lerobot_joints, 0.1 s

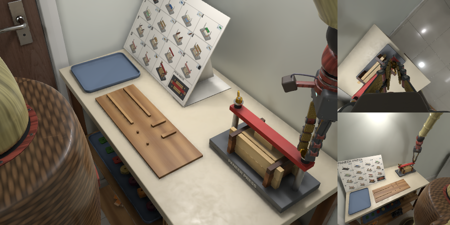R joints 14 33 32 78 1 35 19, 642 -151 164, 1 0 -100, -56 -83 -1, 16. Torso joints 405. Camera 140 -510 732, 32 69 -66, 91 -42 0
{"j1.pos": 14.0, "j2.pos": 33.4, "j3.pos": 32.4, "j4.pos": 78.3, "j5.pos": 0.6, "j6.pos": 35.0, "j7.pos": 19.3, "grip.pos": 12, "t1.pos": 404.9}

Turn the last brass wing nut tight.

{"j1.pos": 14.2, "j2.pos": 33.4, "j3.pos": 32.3, "j4.pos": 78.5, "j5.pos": 1.4, "j6.pos": 35.1, "j7.pos": 47.5, "grip.pos": 7, "t1.pos": 404.9}
